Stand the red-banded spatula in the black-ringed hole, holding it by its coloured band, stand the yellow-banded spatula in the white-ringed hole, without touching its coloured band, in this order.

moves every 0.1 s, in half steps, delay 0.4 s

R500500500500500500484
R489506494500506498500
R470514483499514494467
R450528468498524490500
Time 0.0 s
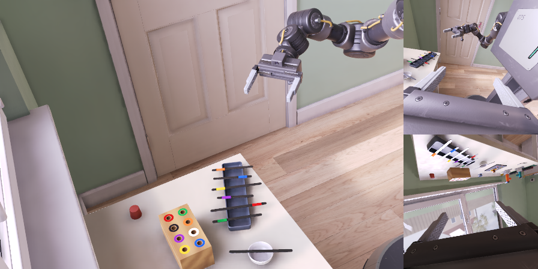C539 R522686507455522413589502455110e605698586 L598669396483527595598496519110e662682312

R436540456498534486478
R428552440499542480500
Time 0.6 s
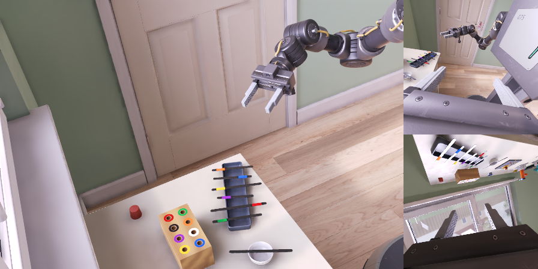C539 R510693499440527425577493437061e598705577 L598669396483527595598496519110e662682312

R497576402513546466500
R519572404517542466500e455536358
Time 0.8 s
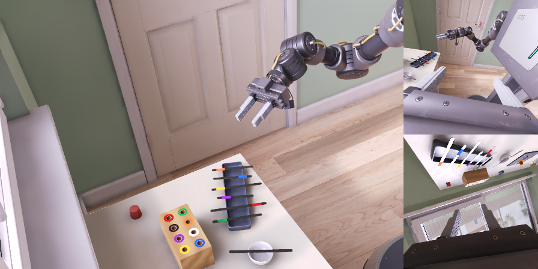C539 R503700491431533435565487425045e593711568 L597669396483527595598496519110e662682312

R536566412521538469500e480540327
R548556424524534473500e505536323
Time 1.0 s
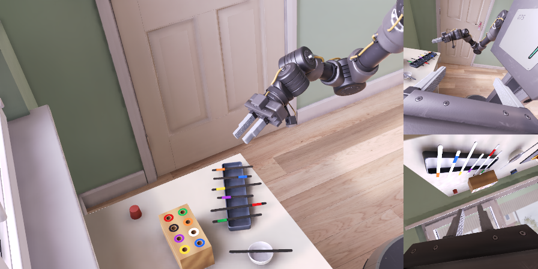C539 R501706484427540444554483418028e590714561 L597669396483527595598496519110e662682312

R554548435526530478500e519524349
R554538452525524482500e518512394
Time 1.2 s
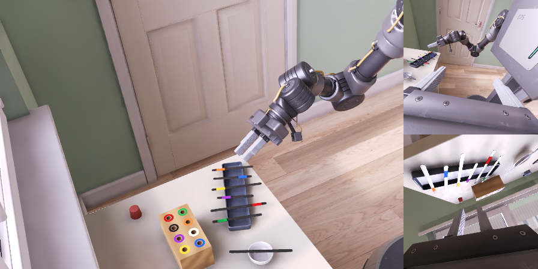C539 R501715473425553460536482408028e583720542 L597669396483527595598496519110e662682312

R545526470520518487500
R533516483515512492500
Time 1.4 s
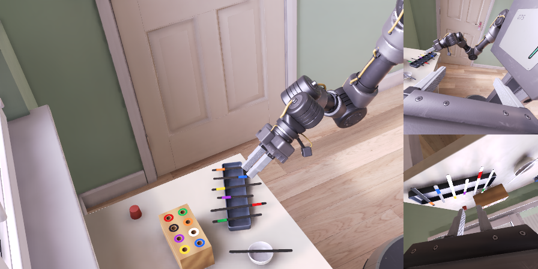C539 R505719467426561470526484405028e583722534 L597669396483527595598496519110e662682312

R519508493509506495500
R511504496505504497500
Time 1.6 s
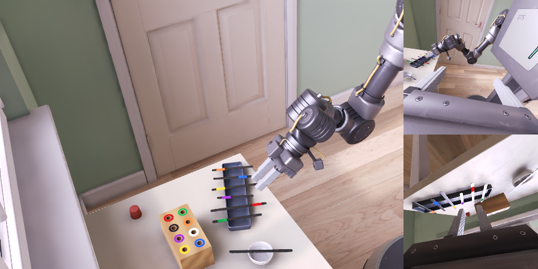C539 R510723461429568482516491402028e584725518 L598669396483527595598496519110e662682312

hold
hold
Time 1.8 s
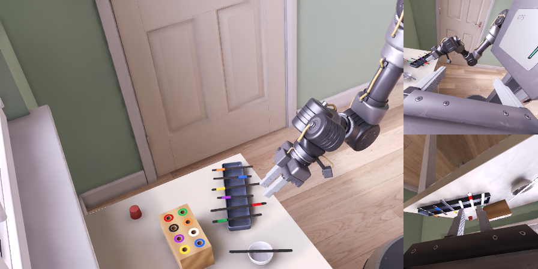C539 R515726458431572492510498400028e586726509 L598669396483527595598496519110e662682312

hold
hold
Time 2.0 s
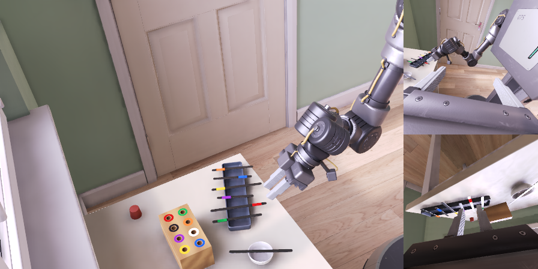C539 R516726458431572494509500400028e586726509 L598669396483527595598496519110e662682312

hold
R490510500
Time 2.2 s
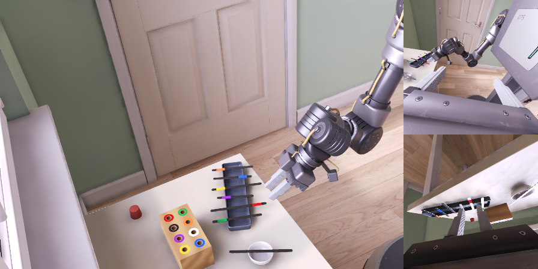C539 R516726457432573495508500400028e586726508 L598669396483527595598496519110e662682312

R480522499
R470532499
R468536497
R468534497
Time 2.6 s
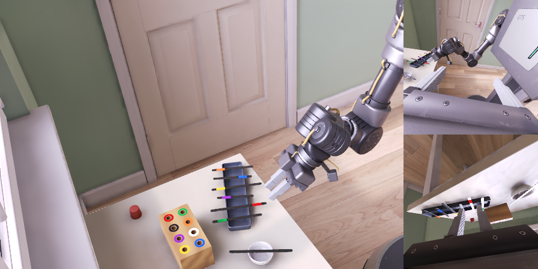C539 R516726457432573495508500400028e586726507 L598669396483527595598496519110e662682312

R472530498
R480522501
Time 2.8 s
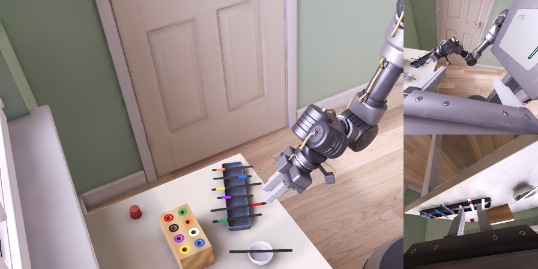C539 R514729457432573495508500400028e584725510 L598669396483527595598496519110e662682312

R486514500
R494506499
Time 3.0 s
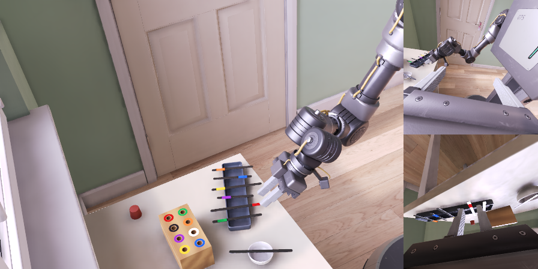C539 R511733457431573495508500400028e578723514 L597669396483527595598496519110e662682312

hold
hold
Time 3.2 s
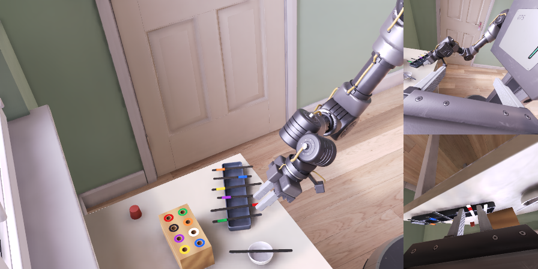C539 R508735457431573495508500400028e572719518 L598669396483527595598496519110e662682312

R500500500500500500472
hold
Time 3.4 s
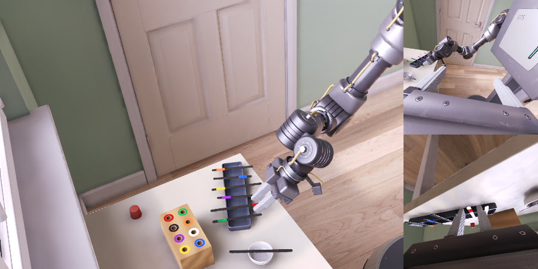C539 R506737457432573495508500400028e568717520 L597669396483527595598496519110e662682312

hold
hold
hold
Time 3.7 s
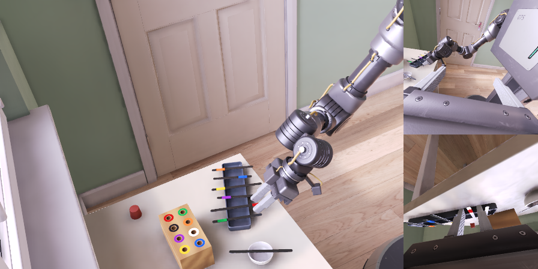C539 R507737457432573495508500400028e569717520 L598669396483527595598496519110e662682312

hold
hold
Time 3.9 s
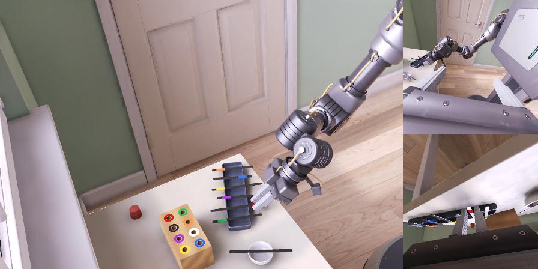C539 R507737457432573495508500400009e568717520 L598669396483527595598496519110e662682312

hold
R500490498
R500476498
R496458497496502499500
R494444497492506501500
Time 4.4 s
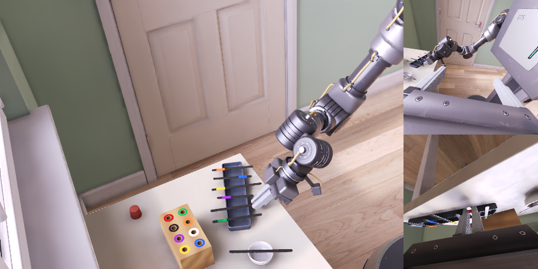C539 R506737457432573495508500400007e568717520 L598669396483527595598496519110e662682312

R486432496480518499500
R481428493468530499500
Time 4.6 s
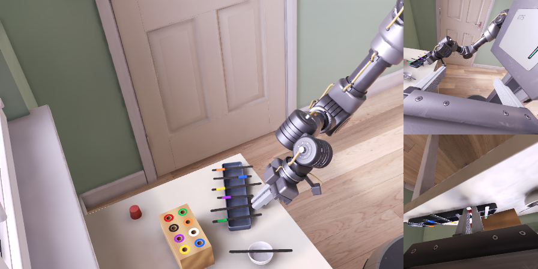C539 R506736457432573495508500400007e569717520 L597669396483527595598496519110e662682312

R474428488456542497500
R468430485448548496500
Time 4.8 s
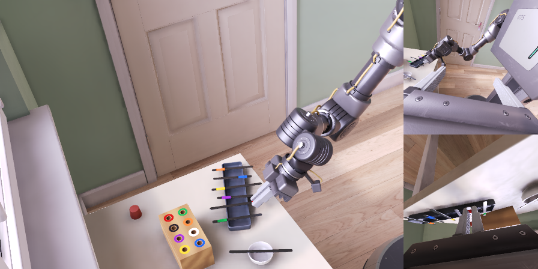C539 R506731456432573494507498400007e575721512 L598669396483527595598496519110e662682312

R464436482442550493500
R460440482442550493500
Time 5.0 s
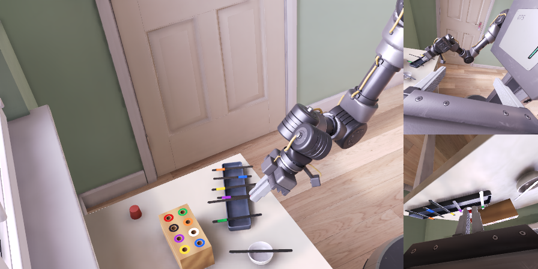C539 R505726456432573493503494400007e577722508 L598669396483527595598496519110e662682312

R455442479443550491500
R451446478443550491500
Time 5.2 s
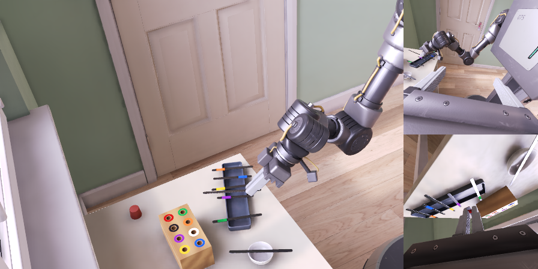C539 R502718454432573491486475404007e576720499 L598669396483527595598496519110e662682312

R449452476443550489500
R447454476443552489500
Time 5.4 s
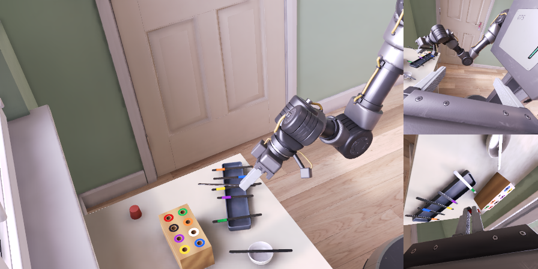C539 R499713453432573489473462412007e576719497 L598669396483527595598496519110e662682312

R447458474443550487500
R445462473441550487500
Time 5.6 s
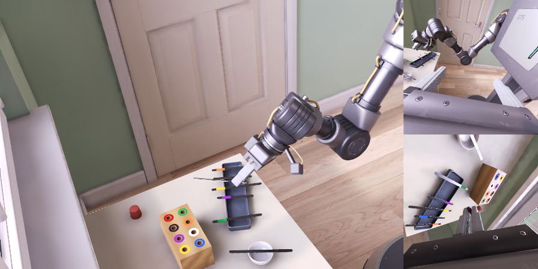C539 R495707451432572487458447426007e572717494 L598669396483527595598496519110e662682312

R445468473442550485500
R445470475444550485500
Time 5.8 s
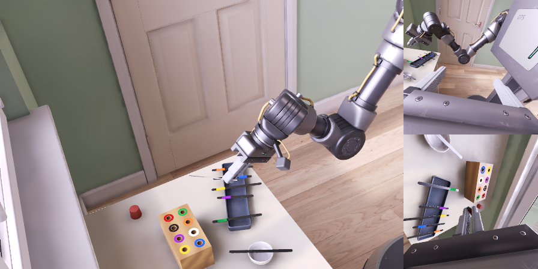C539 R490702449433572484444436447007e568713492 L598669396483527595598496519110e662682312

R445474475444550485500
R445478475444550483500
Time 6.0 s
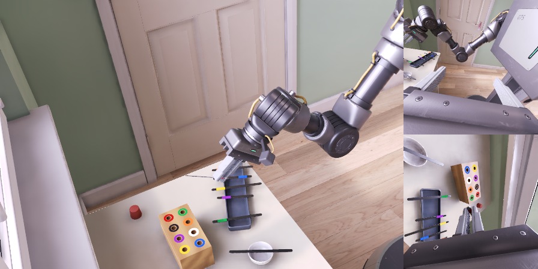C539 R485698446433572482434431470007e563710490 L598669396483527595598496519110e662682312

R447482474442550481500
R451486474442548481500
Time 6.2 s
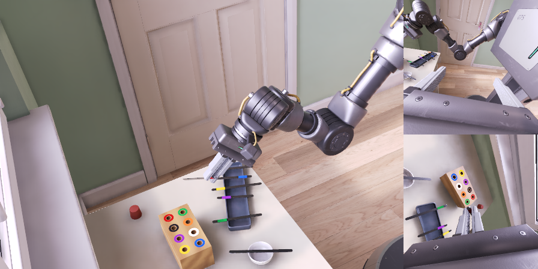C539 R479695443433572479427431496007e559706490 L598669396483527595598496519110e662682312

R455490477442550481500
R459494480444548479500
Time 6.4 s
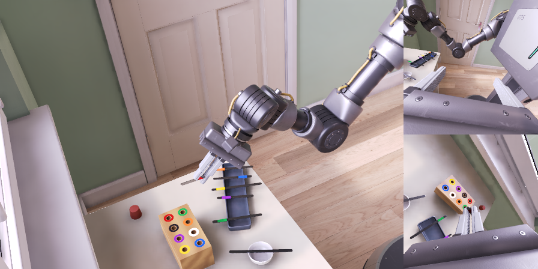C539 R474692441434571477425437521007e556703489 L598669396483527595598496519110e662682312

R464498484450542480500
R472502486460536484500
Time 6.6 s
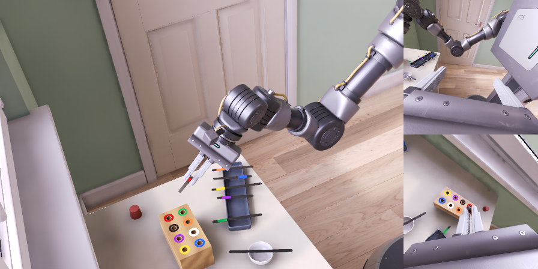C539 R468690438434571475427449546007e553700488 L597669396483527595598496519110e662682312

R479504489469526489500
R483506491479518493500
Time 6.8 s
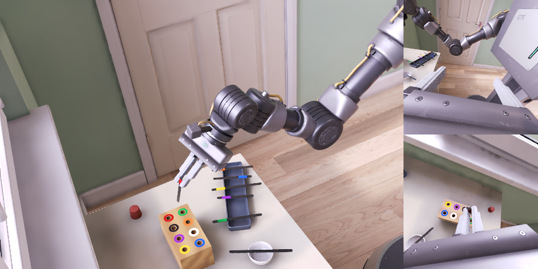C539 R464689436435570472434465566007e552697485 L598669396483527595598496519110e662682312

R487506494488510496500
R492504497
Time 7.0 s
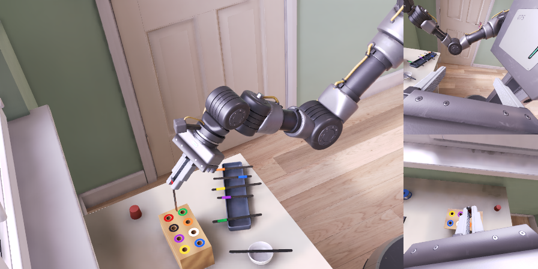C539 R460689434435570469443482580007e551695483 L597669396483527595598496519110e662682312

R496502499498502500500
hold
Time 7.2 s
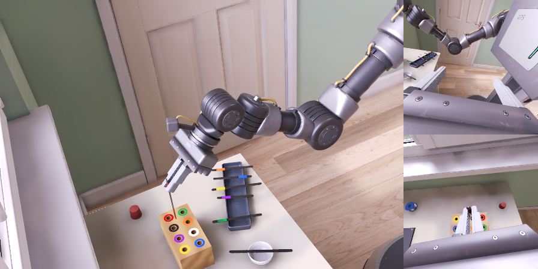C539 R458689433435569468451494587007e551694481 L597669396483527595598496519110e662682312

hold
hold
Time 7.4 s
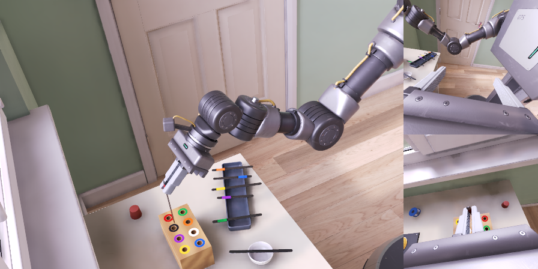C539 R456690432435569467454499589007e551693480 L598669396483527595598496519110e662682312

hold
R500504498
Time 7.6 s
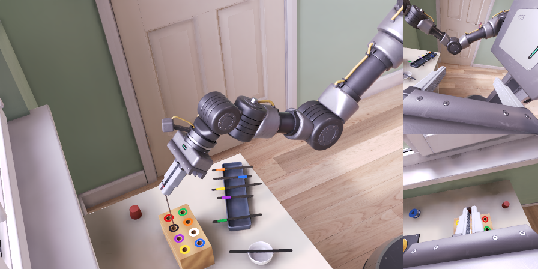C539 R456690432435569467455500589007e551693480 L597669396483527595598496519110e662682312

R500508498
R498514498
R498518498
R500524500
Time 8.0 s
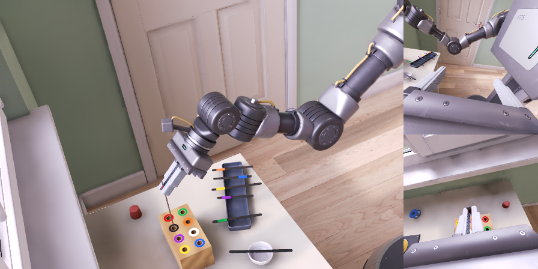C539 R456690432435569467455500589007e551693480 L598669396483527595598496519110e662682312

R502532500
R500540500
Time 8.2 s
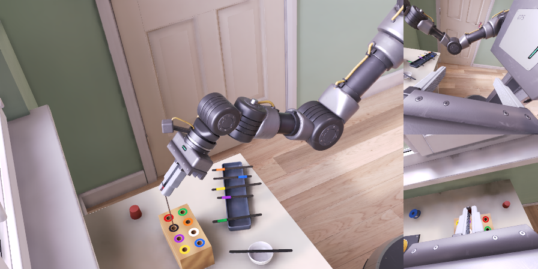C539 R456691432435569467455500589007e551693480 L598669396483527595598496519110e662682312

R500546500
R500550502
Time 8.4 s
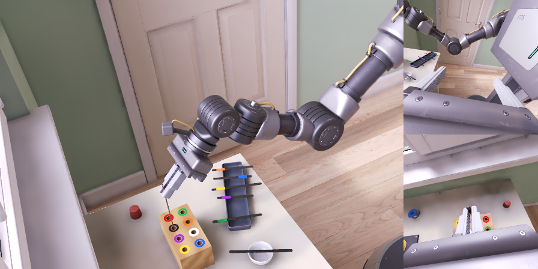C539 R455693431435569467455500589007e552694481 L598669396483527595598496519110e662682312

R500544502
R500536500
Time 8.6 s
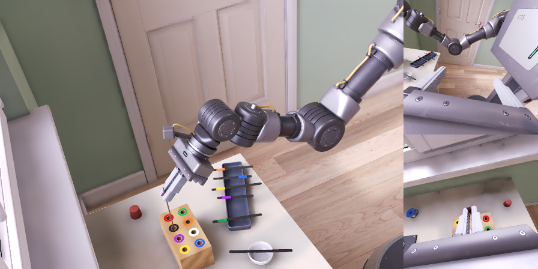C539 R456696432435569467455500589007e552695481 L598669396483527595598496519110e662682312

R502526500
R500514500
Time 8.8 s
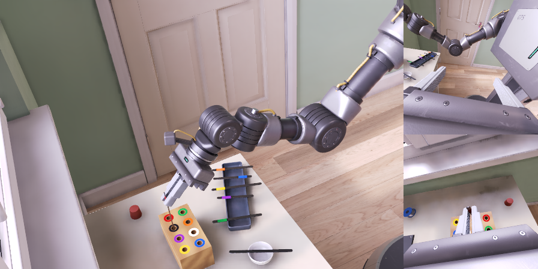C539 R455702432435569467455500589007e554698482 L598669396483527595598496519110e662682312

R500506500
R500502500
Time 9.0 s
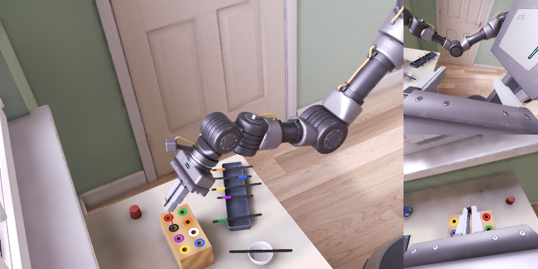C539 R455705432435569467455500589007e554699482 L597669396483527595598496519110e662682312

hold
hold
